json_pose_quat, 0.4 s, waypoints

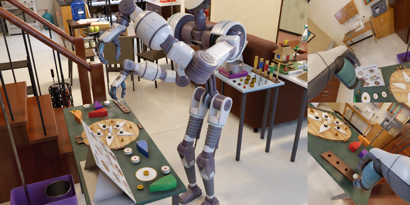R 324 -549 862, 0 0 -100, 100 -3 0, 38, tips 21 29 153, 30 87 154, 6 87 154. L 694 6 1371, -1 0 -100, -100 0 1, 50, tips 22 -23 153, 30 -93 155, 6 -93 154. Camera 1435 1262 1819, -56 -70 -43, -77 64 -3
{"right": {"position": [0.324, -0.549, 0.862], "rotation": [0.002, 0.718, 0.696, 0.001], "gripper": 0.038, "thumb": [0.021, 0.029, 0.153], "index": [0.030, 0.087, 0.154], "middle": [0.006, 0.087, 0.154]}, "left": {"position": [0.694, 0.006, 1.371], "rotation": [0.003, 0.707, -0.707, -0.001], "gripper": 0.050, "thumb": [0.022, -0.023, 0.153], "index": [0.030, -0.093, 0.155], "middle": [0.006, -0.093, 0.154]}}

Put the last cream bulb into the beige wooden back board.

{"right": {"position": [0.326, -0.547, 0.840], "gripper": 0.029, "thumb": [0.021, 0.034, 0.153], "index": [0.030, 0.083, 0.154], "middle": [0.006, 0.082, 0.154]}, "left": {"gripper": 0.051, "thumb": [0.022, -0.022, 0.154], "index": [0.030, -0.094, 0.155], "middle": [0.006, -0.093, 0.155]}}
